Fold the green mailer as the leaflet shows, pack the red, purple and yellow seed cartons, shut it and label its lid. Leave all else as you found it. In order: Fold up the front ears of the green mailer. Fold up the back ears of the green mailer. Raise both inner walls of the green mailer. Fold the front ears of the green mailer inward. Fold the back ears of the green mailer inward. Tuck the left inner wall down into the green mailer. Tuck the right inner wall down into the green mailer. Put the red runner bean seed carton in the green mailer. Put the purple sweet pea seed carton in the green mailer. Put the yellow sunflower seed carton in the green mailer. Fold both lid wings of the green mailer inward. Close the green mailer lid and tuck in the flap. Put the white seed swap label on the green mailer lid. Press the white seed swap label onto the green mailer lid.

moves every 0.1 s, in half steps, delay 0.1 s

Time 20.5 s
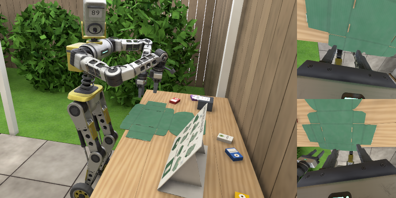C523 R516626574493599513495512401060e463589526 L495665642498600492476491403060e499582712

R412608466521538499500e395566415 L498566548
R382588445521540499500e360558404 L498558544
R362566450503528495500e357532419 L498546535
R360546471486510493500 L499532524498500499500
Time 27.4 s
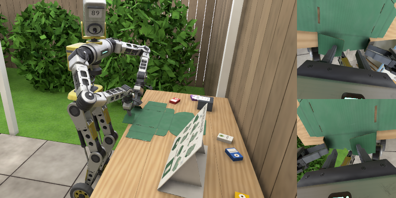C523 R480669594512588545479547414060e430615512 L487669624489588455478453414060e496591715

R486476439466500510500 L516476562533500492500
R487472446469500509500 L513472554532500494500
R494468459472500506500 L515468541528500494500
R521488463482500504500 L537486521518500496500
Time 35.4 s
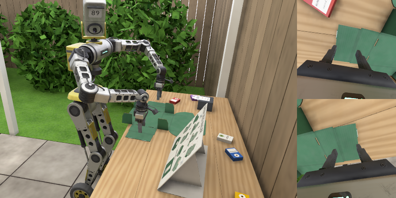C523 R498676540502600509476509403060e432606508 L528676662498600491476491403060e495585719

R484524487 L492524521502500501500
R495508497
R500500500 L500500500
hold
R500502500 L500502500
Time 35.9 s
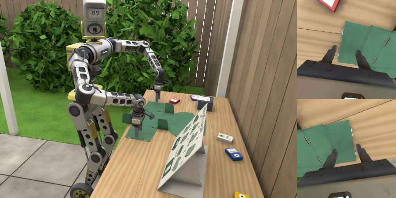C523 R495679539502600509476509403060e430606507 L527679665498600492476491403060e494586720

R497516501498500499500 L499516497
R494532504 L496532494
R496530503500502500500 L496530494
R500520504 L497520492
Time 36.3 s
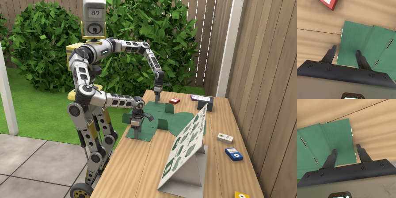C523 R494684539502600508475509403060e430608508 L527684664498600492475491403060e495589718

R503510515 L497510483
R505504525 L495504475
R505500521 L493502478
L495500484497502501500
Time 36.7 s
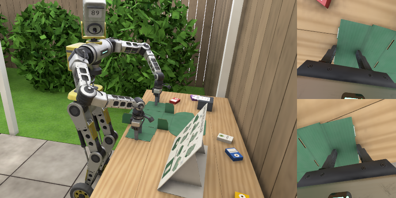C523 R495685541502600507474507404062e431610509 L526685662498600494476494403062e496590716

R504494513501498498500 L494494486497502501500
R503484515500498500500 L496486487
R504474518 L497474485497502501500
R505466521 L495466479
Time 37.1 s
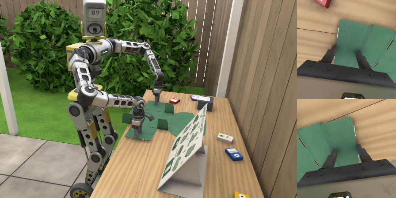C523 R495683541501600504475504403062e432609509 L526683662499600495475495403062e496588716

R507460526 L494458472e501478503
R510456534 L490454466e503476499
R512454547 L487454455e507480490
R512462547 L488462453493500501500e508482488
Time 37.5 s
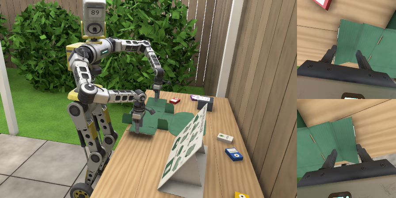C523 R496673546501600504475504403062e434606509 L525673657499600496475496403062e497583716

R504482511513498496500e489490490 L496482489487500503500e491496518
R492504467523498494500 L508506533478502507500e471508548
R484524447536500491500 L513524554463502511500e456522565
R484534452548500489500 L510532550451500513500e450542562
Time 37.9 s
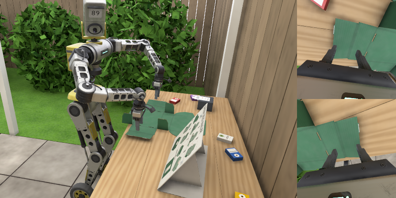C523 R495673542505598520476520405060e427604505 L526673661494598480475479405060e492584723

R493534470549500487500 L509534531449500512500e458548544
R500530491544500489500 L504532509455500509500e474544520
R505516516531500491500 L497516483470500507500
R511494537519500494506 L490494461482500504506
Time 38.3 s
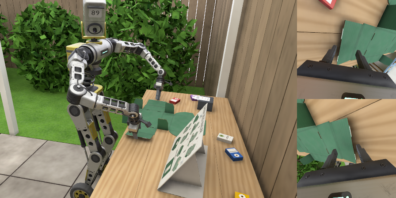C523 R495679539513586549478551417060e420607505 L527679664487586451479449417060e486593729

R515458555 L485458445
R517428567 L483428433
R517414576 L480414425
R520416580497500501500 L478414419e523458480
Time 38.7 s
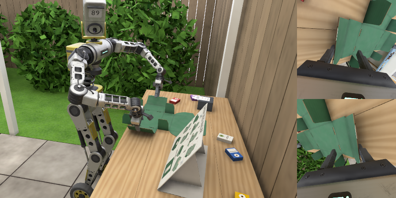C523 R498665553513584552479554418067e423605505 L523665650487584448479446418066e487589728

R524432593503500499500 L475432404497500501500e530472468
R526456607513500497500 L472456392489500504500e532492458
R527484610525500495500 L472484392474502507500
R525506605536500491500 L473506399464502509500
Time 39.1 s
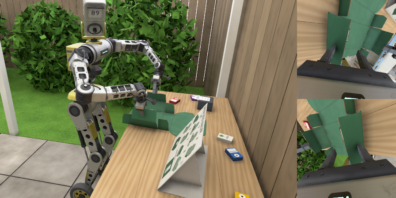C523 R504655575515579559480561423067e432608509 L518655629485579441480439423066e494586721

R524524590539500489500e513548531 L476526411461500510500
R519532573536500491500 L479534427463500511500
R511526539521500495500 L488528458478498507500
hold
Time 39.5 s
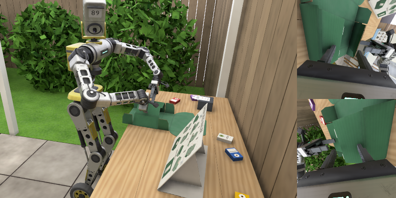C523 R508660590519562576484578440066e434617515 L514659613481562424484422440066e494599715

R501502498
L501506503499500502500
hold
R500502500
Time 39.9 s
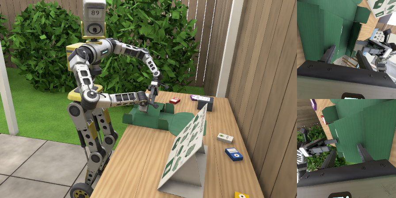C523 R508660590520562576485578440066e434617515 L514659613481561423485421441066e494600715

R498500495497500501500 L500502509505500498500
R493484470482500504500 L507486535521502495500
R485464441464500509500 L515470564538502492500
R480454420453500512500 L523460583547500488500e507404517
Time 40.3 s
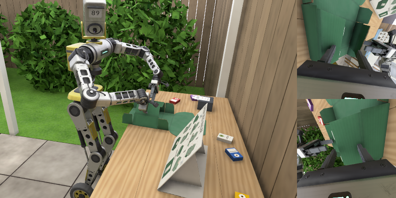C523 R506656584517572567482569430066e434611512 L515655620482572433482431430066e495591717

R477454412448500514500 L524456590552500486500e501408516
R477448412446500513500 L524450589555500485500e495422509
R476446423449496512540 L521446578552504486540e498428499
R472460463463478502540 L511448537534524481540
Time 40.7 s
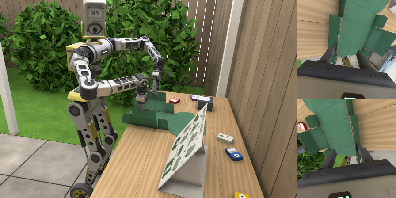C523 R501645565509594534478535409071e436598507 L520644638491593465475464410084e495573719

R463478506477458493539 L498458490514550480526
R452484529481442488500 L487484455505566480500
R440484539481432488500 L482512435504570479500
R436488542481426488500 L481530427504572479500e533506427
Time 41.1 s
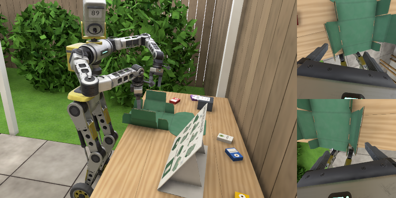C523 R490641570506598521519520404110e437596507 L518641630493597476434477429110e499571710

R436498542480422490500 L481534427503574481500e529510425
R442522535481420493500 L480538429503576481500e525512421
R452546529482420495500 L481540432503574481500
R471564517483424498500 L483544437504570484500
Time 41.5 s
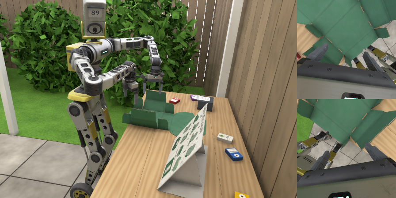C523 R478645577503600510572505431110e441597510 L513649615495598482403491476110e505573693

R488572505485430499500 L486544444503566486500
R496568498488438501500e512516515 L489546456503558490500
R499556497490448502500e512508511 L489544468502546492500
R500544500495470502500 L494540481501528494500
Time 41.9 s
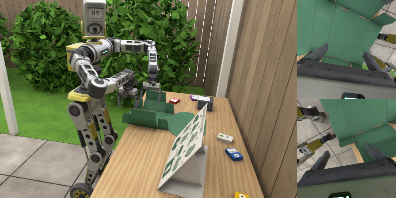C523 R476659578500600500596500471110e444601513 L511659604496599486402499520110e506580680

R500532500 L498532490
R500518500 L500518496500502500500
L498506499
hold
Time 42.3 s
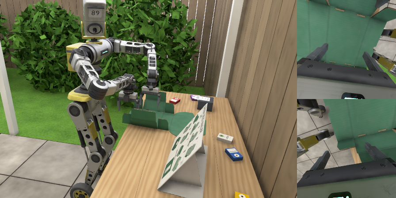C523 R476664578500600500597500475110e444603514 L510663603496599487403500525110e506582677

hold
R504518496 L505538498e498516490
R510538494500498500500 L510576498500498500500e496540482
R509546496 L505584498e494546481
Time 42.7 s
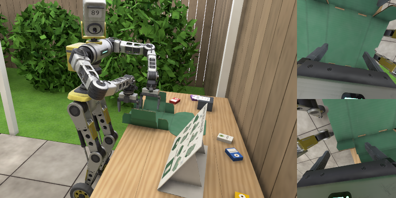C523 R477668577500600500597500476110e444604514 L511672603496599487403500525110e506587675

R503544499 L503570499
R497540501 L501550498
R500534500 L500534500
R500528500 L500524500
